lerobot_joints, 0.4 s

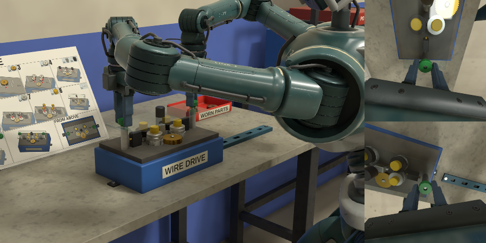R joints 116 33 -103 111 -69 84 72, 394 -98 159, 1 0 -100, 5 -100 0, 29. L joints 103 28 -92 87 101 -95 -68, 497 115 157, 1 1 -100, -79 61 0, 29. Torso joints 320. Base. Camera -4 1191 514, 30 -91 -29, -95 -31 0
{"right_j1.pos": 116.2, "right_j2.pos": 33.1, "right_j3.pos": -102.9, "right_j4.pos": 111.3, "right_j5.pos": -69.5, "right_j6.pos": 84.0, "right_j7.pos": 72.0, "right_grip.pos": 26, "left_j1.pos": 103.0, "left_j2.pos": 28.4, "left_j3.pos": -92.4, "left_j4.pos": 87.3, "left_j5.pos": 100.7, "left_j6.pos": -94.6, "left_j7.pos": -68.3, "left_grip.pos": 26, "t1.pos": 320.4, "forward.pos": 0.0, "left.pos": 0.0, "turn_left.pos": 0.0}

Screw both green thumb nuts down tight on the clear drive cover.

{"right_j1.pos": 121.5, "right_j2.pos": 32.1, "right_j3.pos": -109.1, "right_j4.pos": 111.7, "right_j5.pos": -65.9, "right_j6.pos": 79.6, "right_j7.pos": 125.1, "right_grip.pos": 15, "left_j1.pos": 101.0, "left_j2.pos": 28.2, "left_j3.pos": -89.5, "left_j4.pos": 87.1, "left_j5.pos": 99.4, "left_j6.pos": -96.4, "left_j7.pos": -123.0, "left_grip.pos": 16, "t1.pos": 319.9, "forward.pos": 0.0, "left.pos": 0.0, "turn_left.pos": 0.0}
